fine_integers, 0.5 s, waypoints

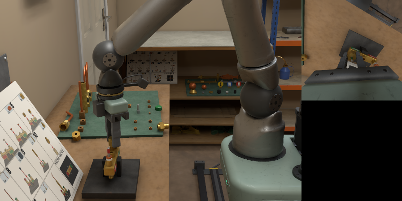R 444 137 97, -1 0 -100, -50 86 0, 26. Base. Camera 291 1065 549, 5 -94 -35, -100 -5 -2
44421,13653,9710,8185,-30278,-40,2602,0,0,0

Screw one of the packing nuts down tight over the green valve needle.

44427,13647,9718,20399,-23815,-6,4102,0,0,0
